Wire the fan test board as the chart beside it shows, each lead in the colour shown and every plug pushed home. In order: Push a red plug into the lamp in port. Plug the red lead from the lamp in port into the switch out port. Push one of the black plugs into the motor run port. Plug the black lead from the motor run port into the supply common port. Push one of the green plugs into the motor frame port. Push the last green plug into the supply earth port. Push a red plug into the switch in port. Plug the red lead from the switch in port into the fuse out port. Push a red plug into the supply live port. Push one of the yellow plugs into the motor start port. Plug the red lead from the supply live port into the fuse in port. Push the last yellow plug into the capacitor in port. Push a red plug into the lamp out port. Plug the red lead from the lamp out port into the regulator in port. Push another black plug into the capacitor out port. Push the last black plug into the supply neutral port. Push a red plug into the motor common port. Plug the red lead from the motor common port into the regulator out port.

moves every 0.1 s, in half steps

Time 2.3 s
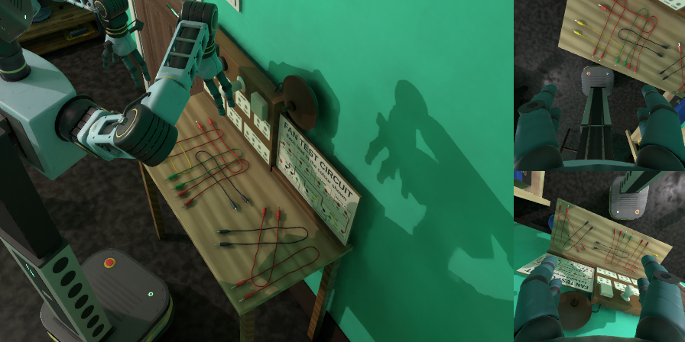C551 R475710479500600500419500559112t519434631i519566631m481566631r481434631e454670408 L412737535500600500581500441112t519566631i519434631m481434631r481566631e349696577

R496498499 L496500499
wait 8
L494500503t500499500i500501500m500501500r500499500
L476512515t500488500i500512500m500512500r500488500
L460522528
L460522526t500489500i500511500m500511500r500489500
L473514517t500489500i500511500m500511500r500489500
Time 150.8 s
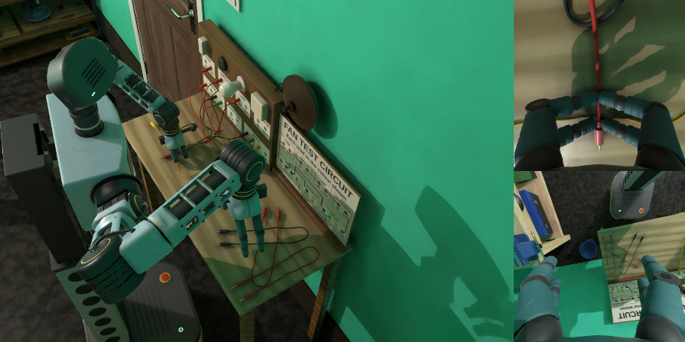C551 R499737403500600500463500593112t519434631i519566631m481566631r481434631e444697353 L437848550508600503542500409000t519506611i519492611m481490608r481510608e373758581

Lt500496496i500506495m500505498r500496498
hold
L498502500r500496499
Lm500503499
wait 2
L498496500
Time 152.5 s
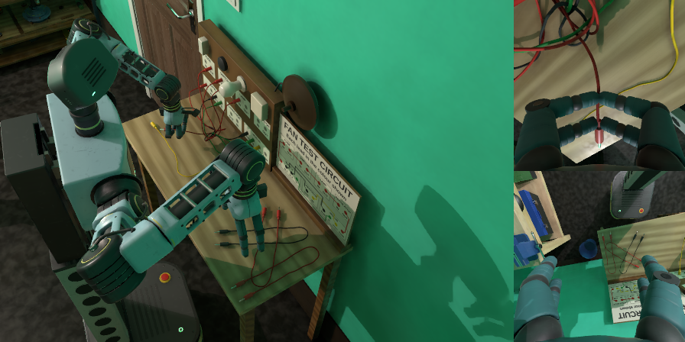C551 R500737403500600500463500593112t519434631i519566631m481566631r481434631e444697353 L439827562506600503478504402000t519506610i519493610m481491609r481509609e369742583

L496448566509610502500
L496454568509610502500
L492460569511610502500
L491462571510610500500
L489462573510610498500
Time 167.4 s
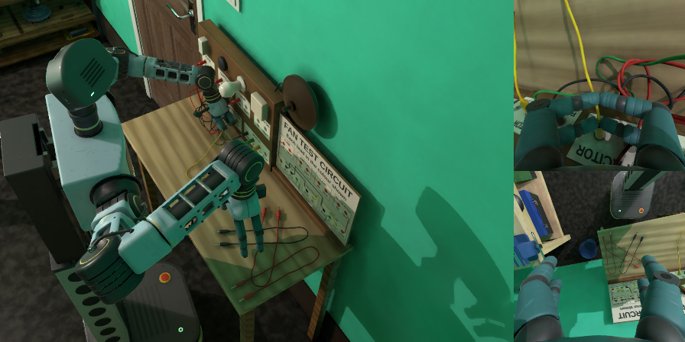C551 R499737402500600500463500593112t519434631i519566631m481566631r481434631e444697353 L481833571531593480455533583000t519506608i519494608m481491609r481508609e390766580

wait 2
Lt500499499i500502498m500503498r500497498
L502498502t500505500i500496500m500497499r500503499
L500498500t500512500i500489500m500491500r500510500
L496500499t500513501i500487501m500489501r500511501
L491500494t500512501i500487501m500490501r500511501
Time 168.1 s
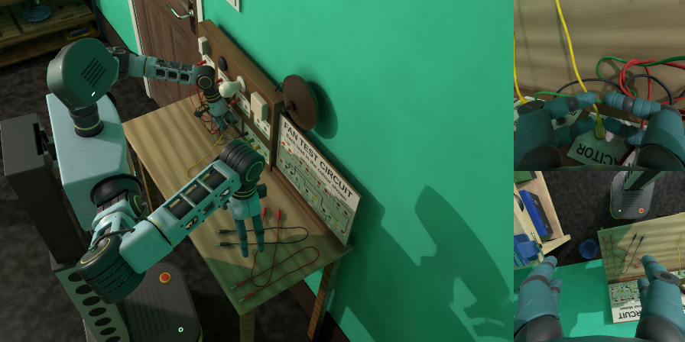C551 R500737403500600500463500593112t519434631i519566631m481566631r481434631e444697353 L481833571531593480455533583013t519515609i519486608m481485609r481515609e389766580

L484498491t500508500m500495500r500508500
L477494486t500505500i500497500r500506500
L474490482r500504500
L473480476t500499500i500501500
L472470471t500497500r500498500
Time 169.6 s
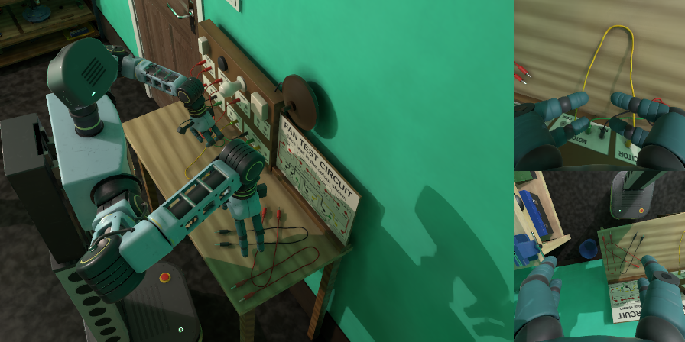C551 R499737403500600500463500593112t519434631i519566631m481566631r481434631e444697353 L469817536522597490435522572024t519520609i519480609m481480609r481520609e391767579

L557534380509456527500e654584421
L561540381507456527500
L557538390507460525500
L547534404504466522500
L535524424503474516500
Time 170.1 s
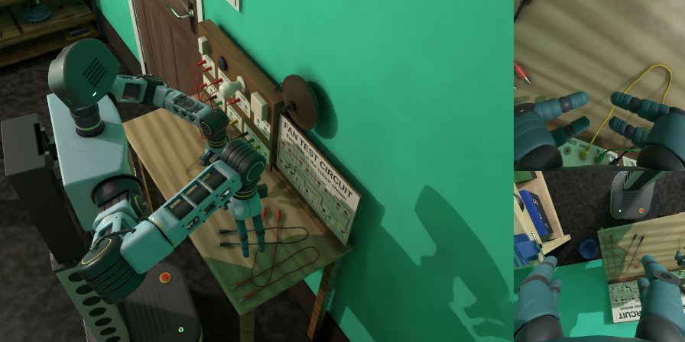C551 R500737402500600500463500593112t519434631i519566631m481566631r481434631e443697353 L480824513505600499414504551024t519520609i519480609m481480609r481520609e419781561

L523516449502482510500
L511508470
L504504487
hold
hold
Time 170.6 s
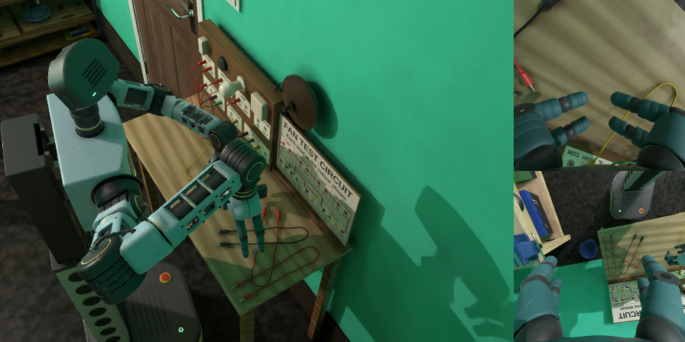C551 R500737402500600500463500593112t519434631i519566631m481566631r481434631e443697353 L483827506500600501410500544024t519520609i519480609m481480609r481520609e425782554

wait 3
L496500503
L497500505498498500500
hold
hold
L498500500500500500500
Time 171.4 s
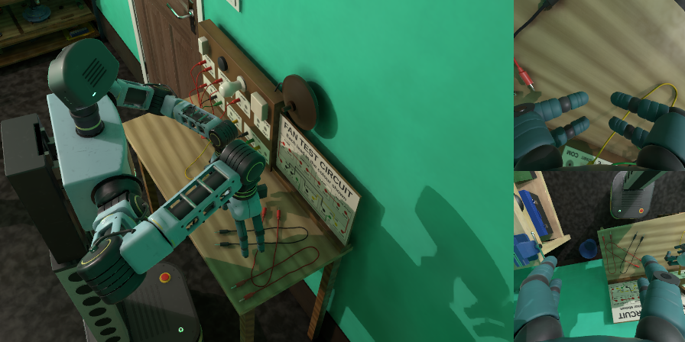C551 R500737402500600500463500593112t519434631i519566631m481566631r481434631e443698353 L483827506500600500410500543024t519520609i519480609m481480609r481520609e425783555

hold
hold
B500497500
B502488501
B504475503
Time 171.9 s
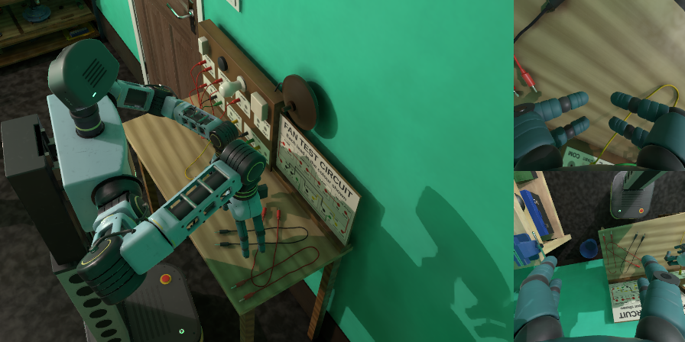C551 R500736401500600499463500593112t519434631i519566631m481566631r481434631e445698351 L484827504500600499410501543024t519520609i519480609m481480609r481520609e426783553

B506463504
B507454504
B508448504
B508446505
B508449505
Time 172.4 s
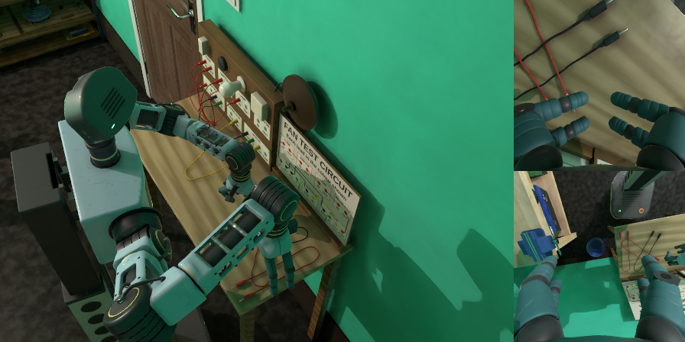C551 R516737378499600500461500592112t519434631i519566631m481566631r481434631e459697331 L498827482500600500409500542024t519520609i519480609m481480609r481520609e437783532

B507455505
B506463504
B504474503
B502487501
hold
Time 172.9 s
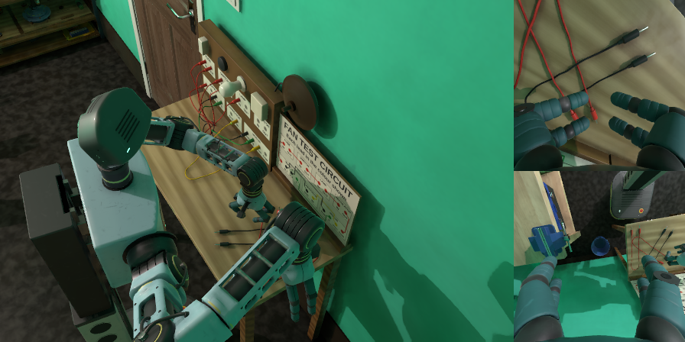C551 R525737367499600500460499592112t519434631i519566631m481566631r481434631e469697317 L505827470500600500409500541024t519520609i519480609m481480609r481520609e444783518

hold
hold
hold
L501498496
hold
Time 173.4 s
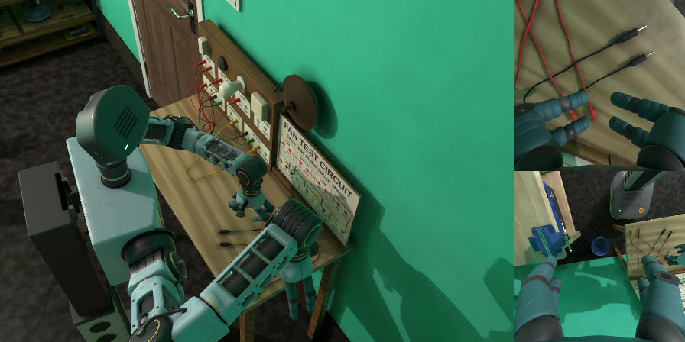C551 R524737367500600500460500592112t519434631i519566631m481566631r481434631e469698317 L505827471500600500409500541024t519520609i519480609m481480609r481520609e445783517

hold
hold
L503508504498494500500
L511518504496486501500
L522532508492478501500
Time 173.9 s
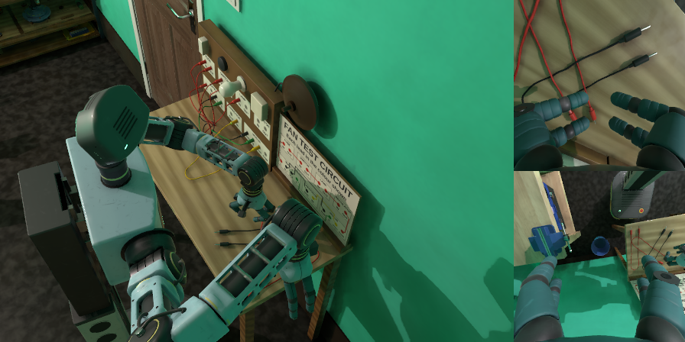C551 R524737368500600500460500592112t519434631i519566631m481566631r481434631e469698317 L506828471499600499407500537024t519520609i519480609m481480609r481520609e445783517

L532546517490470502500
L537554524488466502500
L540558527490468502500
L531550525492476499500
L520540521496484499500
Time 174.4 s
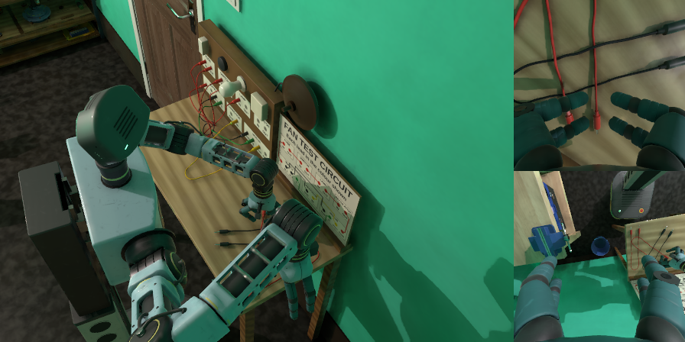C551 R524737368500600500460500592112t519434631i519566631m481566631r481434631e469698317 L513839475498600492402499518024t519520609i519480609m481480609r481520609e445785514

L511526516
L504516511
hold
hold
hold
hold
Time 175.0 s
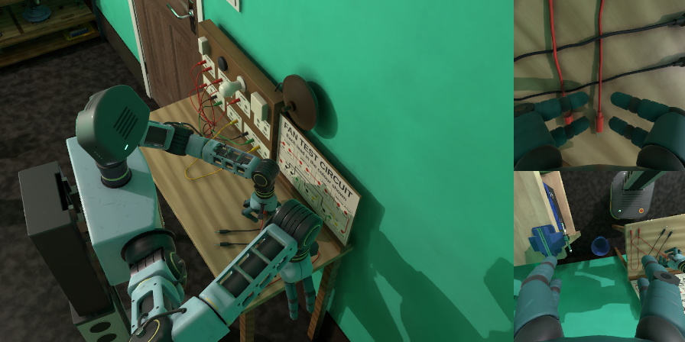C551 R524737368500600500460500592112t519434631i519566631m481566631r481434631e469698317 L514842477499600491401500515024t519520609i519480609m481480609r481520609e445785513

L498508500t500496500i500504500m500504500r500496500
L496516501t500498499i500503499m500503499r500497499
L496526501500502500500t500497500i500504500m500504500r500497500
L496530503t500499499i500502499m500502499r500498499
L496526503t500500501i500500501m500500501r500500501
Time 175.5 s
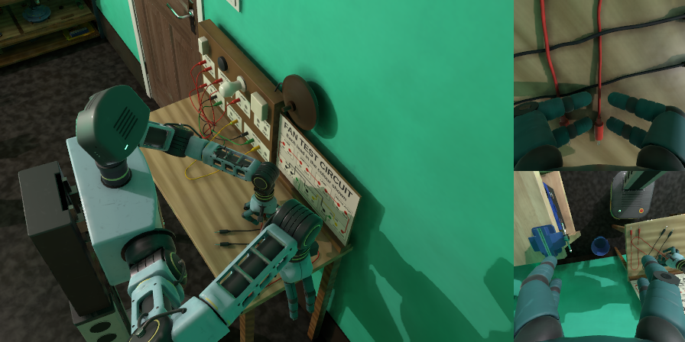C551 R524737368500600500460500592112t519434631i519566631m481566631r481434631e469698317 L514846477498600491401500516017t519517608i519484609m481484608r481517608e445786513

L496520503t500499500i500502499m500502499r500497499
L498512500t500501500i500500501m500500501r500500501
L498506500t500498499i500503499m500503499r500498499
Lt500499500i500500501m500500501r500501501
hold
Lt500500501i500499500m500498502r500501502
Li500499500
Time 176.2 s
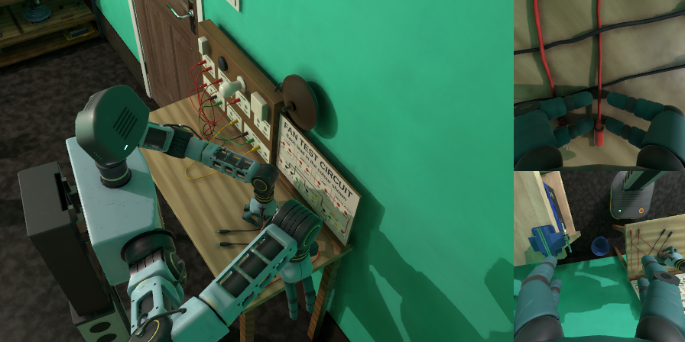C551 R524737368500600500460500592112t519434631i519566631m481566631r481434631e469697317 L514848477499600492401500516015t519516609i519484609m481485608r481515608e445787512

Lt500495501i500505500m500504502r500496502
Lt500495500m500504501r500496501
Lt500495500i500505500m500504501r500496501
Lt500495500i500505500m500504501r500496501
Lt500495500i500505500m500504501r500496501
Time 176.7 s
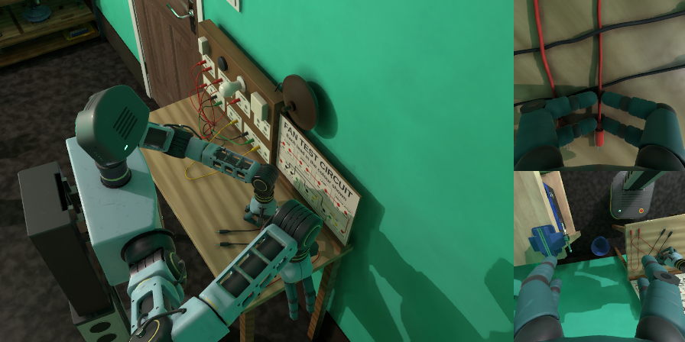C551 R524737368500600500460500592112t519434631i519566631m481566631r481434631e469697317 L514847477499600492401500516003t519509609i519490609m481490608r481510608e445787512

Lt500495500i500505500m500502501r500501501
Lt500495500i500505500m500499501
Lt500495499i500505499
Lt500494499i500506499
Lt500498499i500504499m500498501
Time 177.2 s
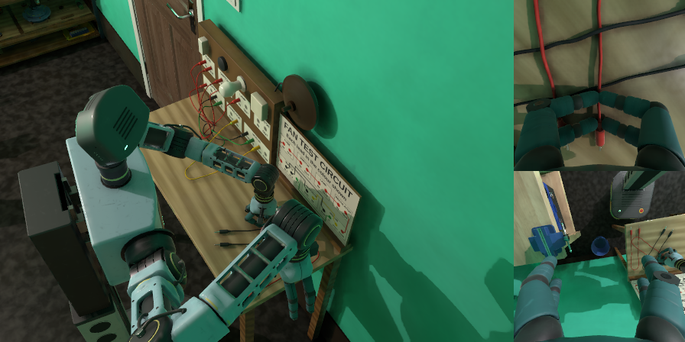C551 R524737368500600500460500592112t519434631i519566631m481566631r481434631e469697317 L514847477499600492401500516000t519505611i519493611m481490608r481511608e445787512

Lt500497497i500505497m500502500r500498500
Lt500496495i500507494m500505498r500496498
Lt500495496
Li500506495
hold
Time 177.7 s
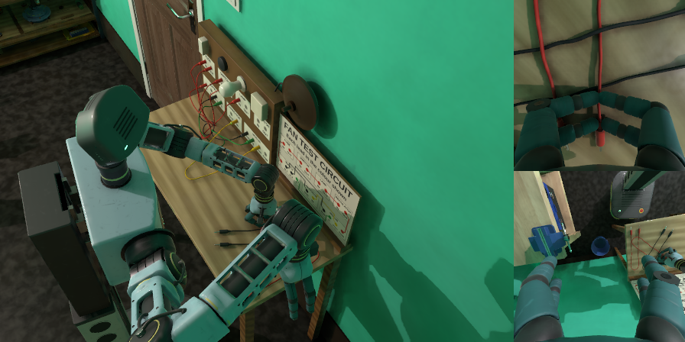C551 R524737368500600500460500592112t519434631i519566631m481566631r481434631e469697317 L514848477499600492401500516000t519506610i519493610m481492608r481510608e445787512

hold
hold
hold
hold
hold
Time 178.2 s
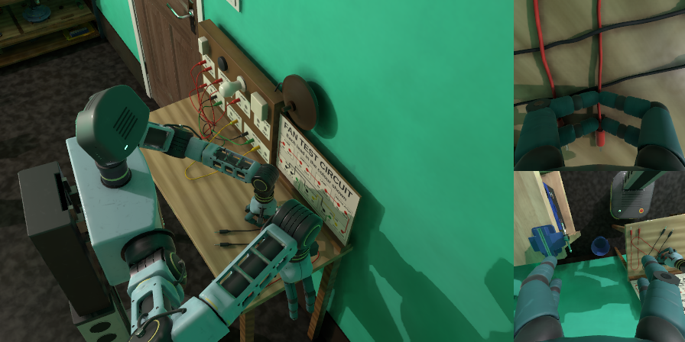C551 R524737368500600500460500592112t519434631i519566631m481566631r481434631e469697317 L514848477499600492401500516000t519506610i519493610m481492608r481510608e445787512

L496496501
L496490503
L495476505500502500500
L490462512500504500500
L479448528500512500500m500503498
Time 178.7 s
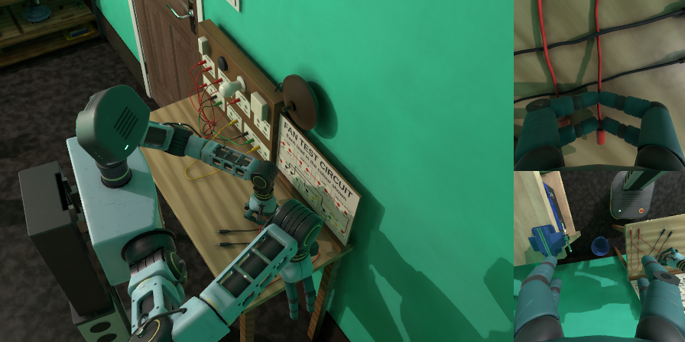C551 R524737368500600500460500592112t519434631i519566631m481566631r481434631e469698317 L513844478499600492402500517000t519505610i519493610m481492608r481510608e444786513

L468442547500520500500
L452438572500530502500
L439438591501538504500
L430438605501542508500
L425438610504544511500
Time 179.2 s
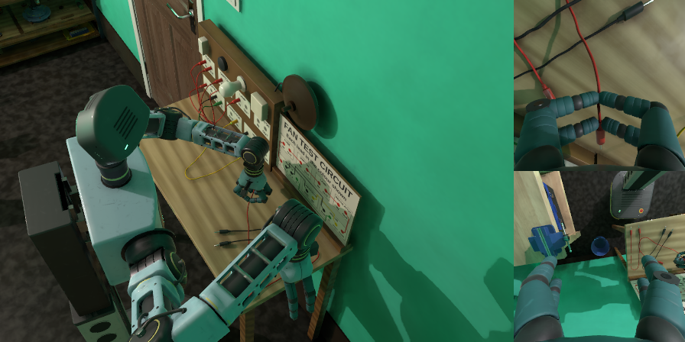C551 R524737368500600500460500592112t519434631i519566631m481566631r481434631e469698317 L503832494496600493408499539000t519505610i519493610m481492608r481510608e436781525

L423438612509544517500
L421438612512544522500
L421438612515544524500e459440552
L421438614517544523500e459426554
L420438615519544523500e454426549
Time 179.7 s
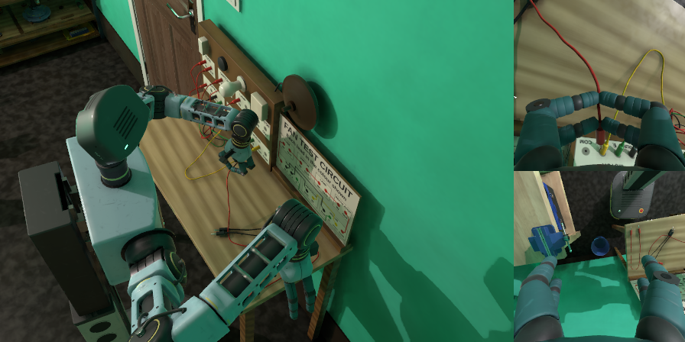C551 R524737368500600500460500592112t519434631i519566631m481566631r481434631e469698317 L489819517483598506425483564000t519505610i519493610m481492608r481510608e427770537

L419438613520544523500e449430542
L419438613522542522500
L423440610526540522500
L433446600535536526500
L447454587544532530500e486454515
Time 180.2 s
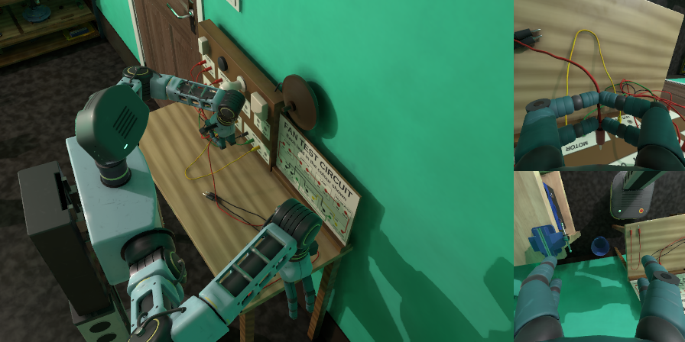C551 R524737368500600500460500592112t519434631i519566631m481566631r481434631e469697317 L474808539474592530449461577000t519505610i519493610m481492608r481510608e416757545

L465466563551524533500e527440511
L480478546558516536500e561416509
L490484534564508537500e593402499
Re502500502 L496486531575504541500e632394478
L498484533581502542500e659400448
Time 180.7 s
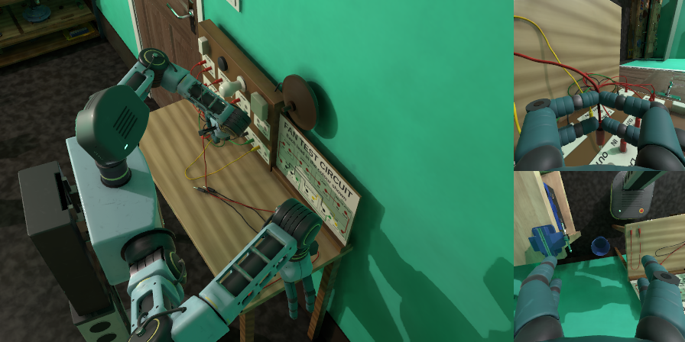C551 R524737368500600500460500592112t519434631i519566631m481566631r481434631e469698317 L471804548459563566471422556000t519505610i519493610m481492608r481510608e428742545

L507482535583502542500e663420427
L515480538574500535500e646456418
L527482536558500526500e610482427
L534490532538500517500e580504440
L533496526e548514463
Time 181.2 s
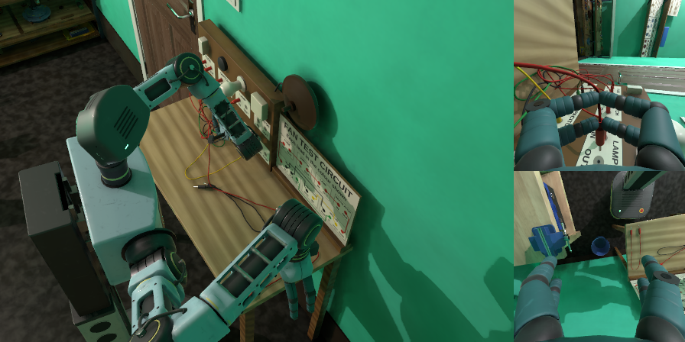C551 R524737368500600500460500592112t519434631i519566631m481566631r481434631e469698317 L475800556450520584489402517000t519505610i519493610m481492608r481510608e454733531

L528500521509502504500e525512479
L519502513e512510490
Le509504492
hold
L500500500
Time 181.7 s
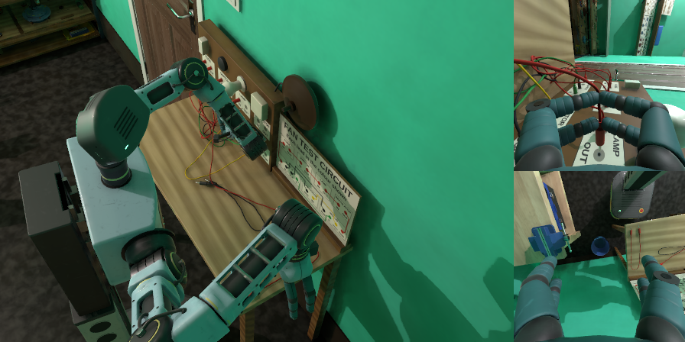C551 R524737368500600500460500592112t519434631i519566631m481566631r481434631e469698317 L479800558450517585491402515000t519505610i519493610m481492608r481510608e457734528

hold
hold
hold
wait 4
L500500502
L503500506
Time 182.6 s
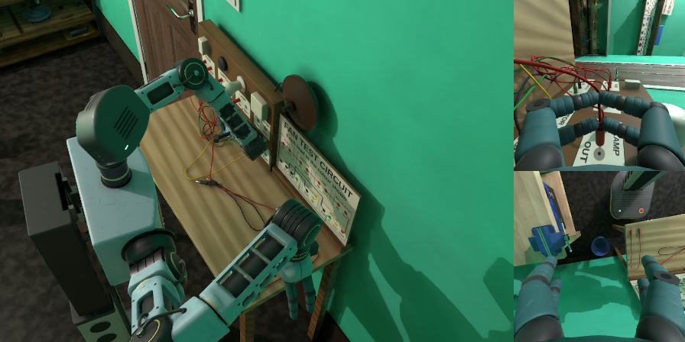C551 R524737368500600500460500592112t519434631i519566631m481566631r481434631e469698317 L479800558450517585491402515000t519505610i519493610m481492608r481510608e457734528

L506500509498500502500
L510500512
L515500514
L516498511
L518498509
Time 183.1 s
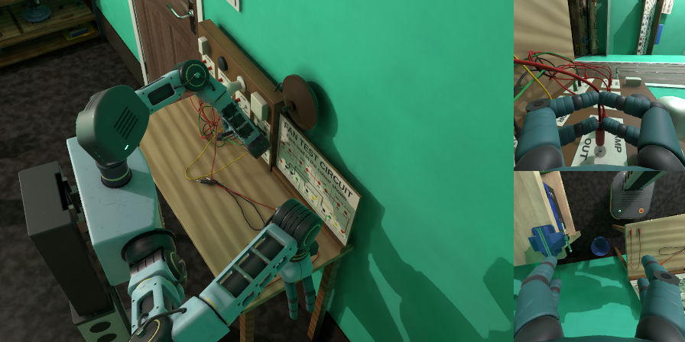C551 R524737368500600500460500592112t519434631i519566631m481566631r481434631e469698317 L482801560450517585492402515000t519505610i519493610m481492608r481510608e458735527

L520498507
L521498506
L522498508
L520498510
L516500511
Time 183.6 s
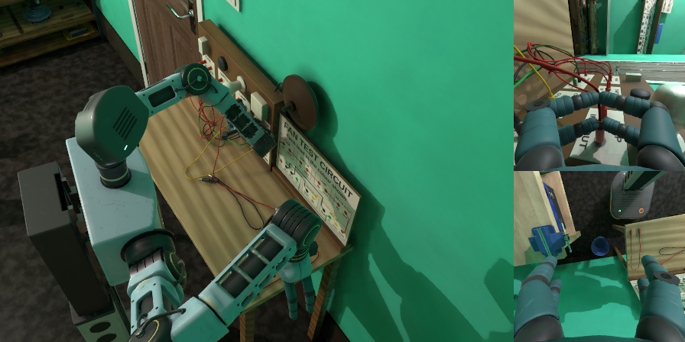C551 R524737368500600500460500592112t519434631i519566631m481566631r481434631e469698317 L486800561450517585492402515000t519505610i519493610m481492608r481510608e460737525

hold
hold
hold
hold
hold
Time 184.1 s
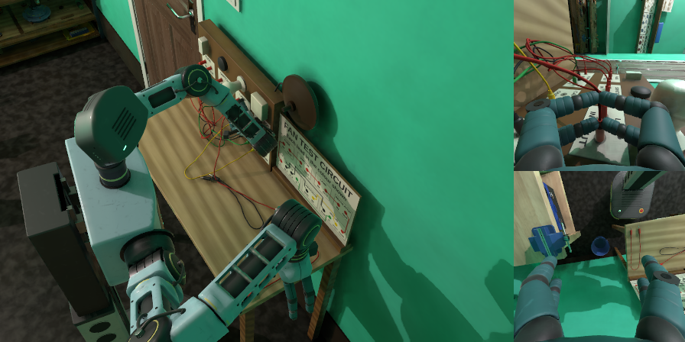C551 R524737368500600500460500592112t519434631i519566631m481566631r481434631e470698317 L487800562450517585492402515000t519505610i519493610m481492608r481510608e461737525

Lt500498497i500505496m500502498r500498498
L502500502t500504498i500498498m500496500r500503500
L500500500t500512499i500490499m500490501r500508501
L495500497t500513500i500487500m500489501r500509501
L486500492t500511501m500490501r500509501
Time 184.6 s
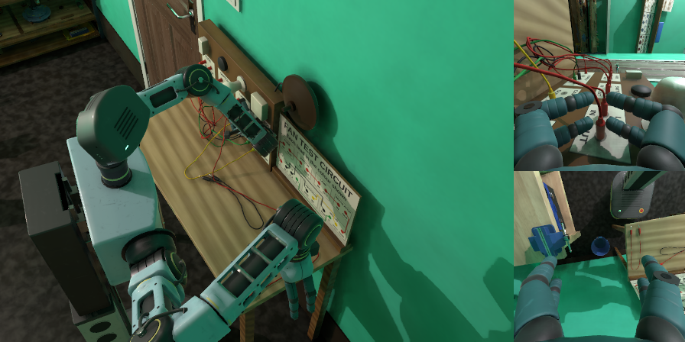C551 R524737368499600500460500592112t519434631i519566631m481566631r481434631e469698317 L487800562450517585492402515016t519517609i519484609m481483609r481517609e461737525

L479498488t500505500m500495500r500505500
L476496482r500502500
L477496476
L480498467496498499500
L478498459491498494500
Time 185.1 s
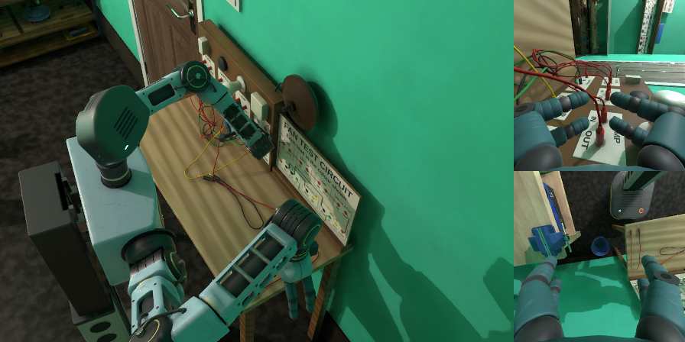C551 R524737368500600500460500592112t519434631i519566631m481566631r481434631e469698317 L483800557450519585491402517023t519520609i519480609m481480609r481521609e459736526

L472502450477498488500
L465506443461498479500e458462534
L458512441441498468500e428454552
L452520438425496459500e393458569
L448524436414494453500e365470574
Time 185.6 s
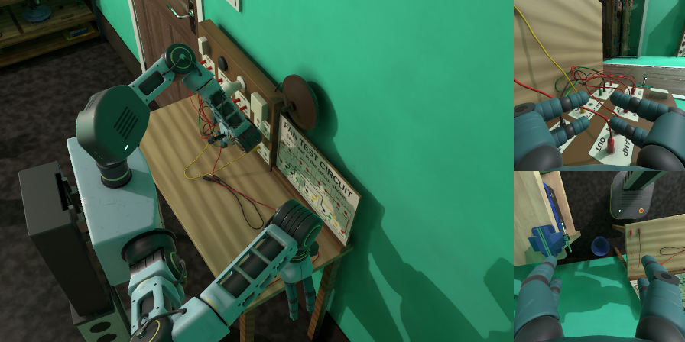C551 R524737368500600500460500592112t519434631i519566631m481566631r481434631e469698317 L476803546456554572475416548023t519520609i519480609m481480609r481521609e449728535

L449528432409490450500e342490572
L453534423413482449500e340520560
L460544414421470449500e355542543
L466556405432452452500
L472566395441438454500
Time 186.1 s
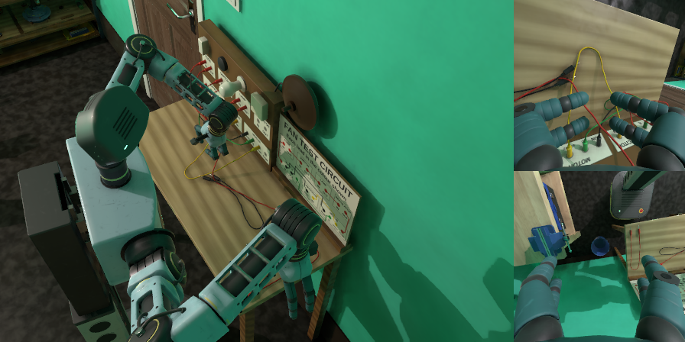C551 R524737368500600500460500592112t519434631i519566631m481566631r481434631e469698317 L467813528474594524442465574024t519520609i519480609m481480609r481520609e420731547

L478574392451432456500
L483578397460432461500
L487574417469440467500
L491570441479452475500
L496564468487464484500
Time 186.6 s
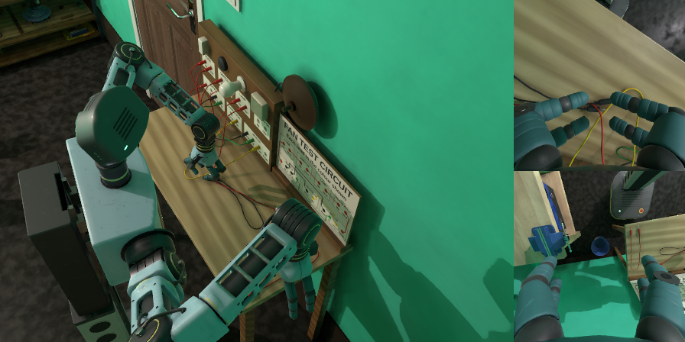C551 R524737368500600500460500592112t519434631i519566631m481566631r481434631e469698317 L465828511493600495412496548024t519520609i519480609m481480609r481520609e409739548

L502558491492474491500
L505552507497482494500
L506544513499488496500
L505532513500492498500
L502522510500494498500
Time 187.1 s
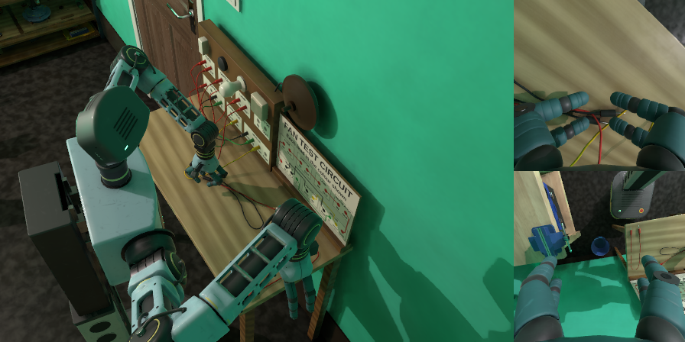C551 R524737368500600500460500592112t519434631i519566631m481566631r481434631e469698317 L466838512496600492407500538024t519520609i519480609m481480609r481520609e411742548

hold
hold
hold
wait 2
L498498498502492500500
L495494497504482497500
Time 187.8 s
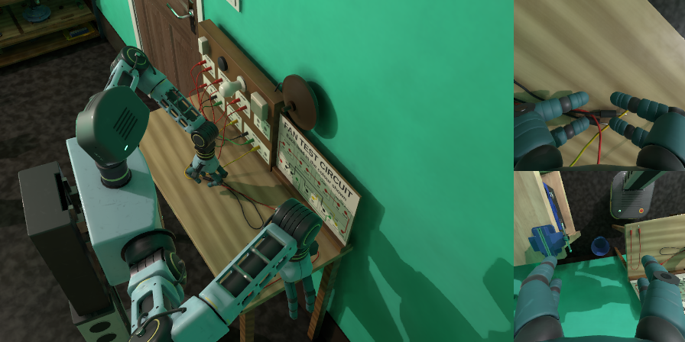C551 R524737368500600500460500592112t519434631i519566631m481566631r481434631e469698317 L466839512497600492407500536024t519520609i519480609m481480609r481520609e411743548

L491488494507464495500
L486482490509448494500
L482476491513428494500
L480472491517414493500
L479472498521404494500
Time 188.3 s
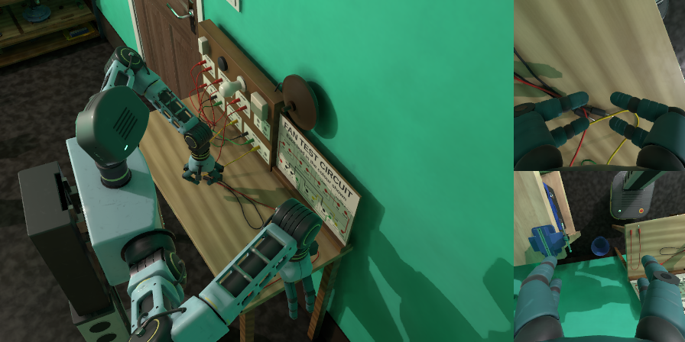C551 R524737368500600500460500592112t519434631i519566631m481566631r481434631e469698317 L464835511503600499400503499024t519520609i519480609m481480609r481520609e406743548

L480476504524400496500
L483482515526400499500
L487490529527402501500
L491500540527404503500e539500501
L494508546527410505500e545504500
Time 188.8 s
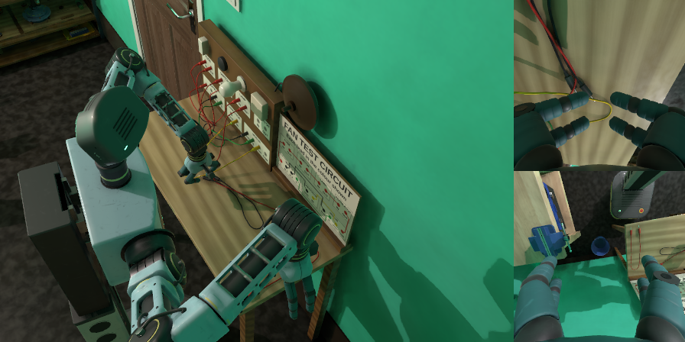C551 R524737368500600500460500592112t519434631i519566631m481566631r481434631e469698317 L461832515498598518423510437024t519520609i519480609m481480609r481520609e408744548

L494516544524422508500e545504500
L495524538518438509500
L495528525511458506500
L497530517509474502500
L497526507
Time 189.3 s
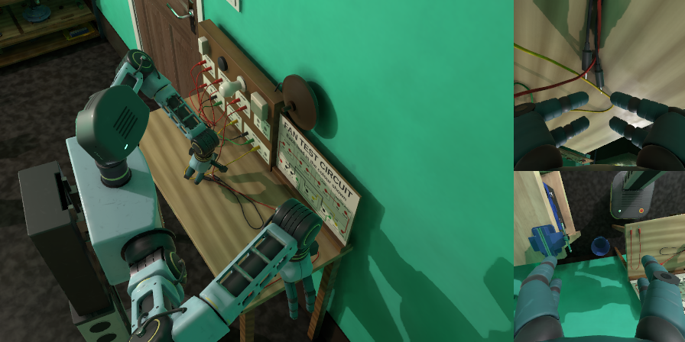C551 R524737368500600500460500592112t519434631i519566631m481566631r481434631e469698317 L460837523484595526455516412024t519520609i519480609m481480609r481520609e415746547

L498520502
L498512500500498500500
hold
hold
hold
hold
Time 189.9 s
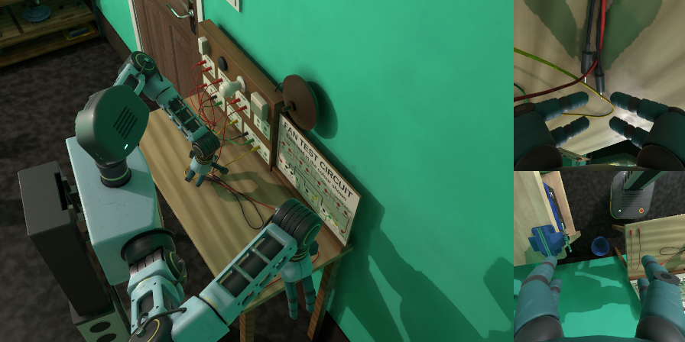C551 R524737368500600500460500592112t519434631i519566631m481566631r481434631e469698317 L460839523483595526457517411024t519520609i519480609m481480609r481520609e416747547

L498506500t500499499i500502499m500502499r500498499
L498514500t500497499i500505498m500504498r500496498
L498524500500502500500t500499499i500502499m500501499r500499499
L498530500t500498499i500503498m500503498r500497498
L498526500t500500501i500501500m500500501r500500501
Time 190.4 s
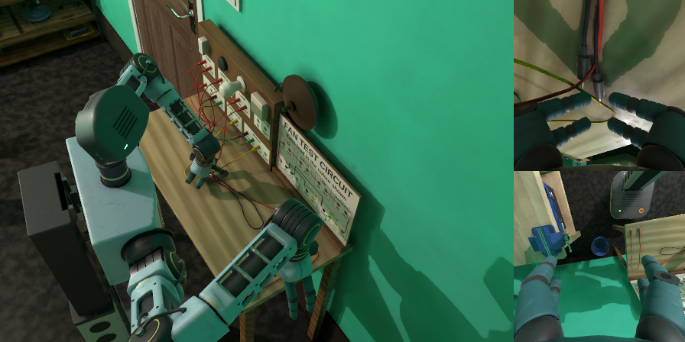C551 R524737368500600500460500592112t519434631i519566631m481566631r481434631e469698317 L460843523483595526456517412018t519518608i519483608m481482607r481518608e418748547

L498520500t500498499i500503499m500503499r500497499
Li500503499r500497499
Lt500499500i500500501m500500501r500500501
Li500498502
Lt500501502
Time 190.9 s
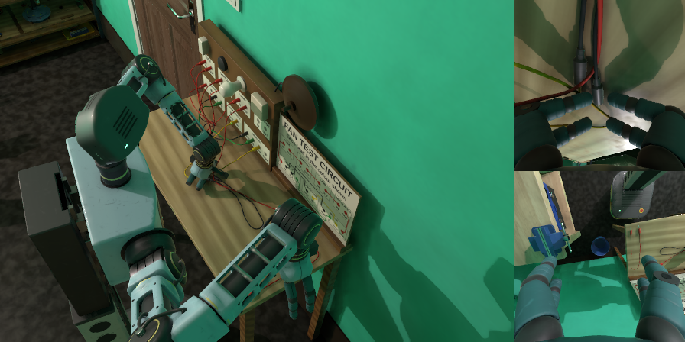C551 R524737368500600500460500592112t519434631i519566631m481566631r481434631e469698317 L460845523484595526456517412016t519517608i519484608m481483608r481517608e419749546

hold
hold
Lt500495500i500504500m500504500r500496500
Li500505500r500495500
L498502500t500495499i500505500m500505500
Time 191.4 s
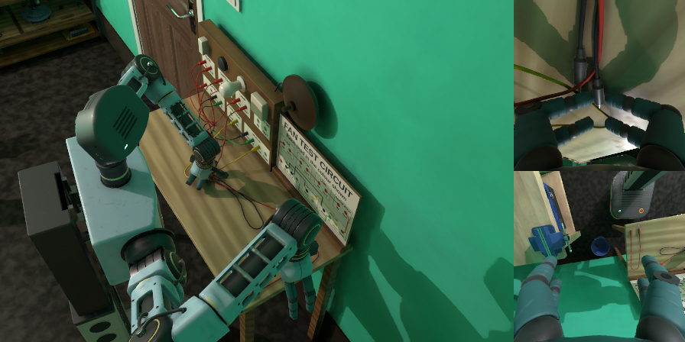C551 R524737368500600500460500592112t519434631i519566631m481566631r481434631e469698317 L460845523484595526456517412010t519513609i519487609m481486609r481514609e419749546

Lt500495500i500505500m500505500r500495500
Lt500495500i500505500m500505500r500495500
Lt500501500i500499500m500505500r500495500
Lt500501500i500499500m500505501r500495501
Lm500505500r500495500
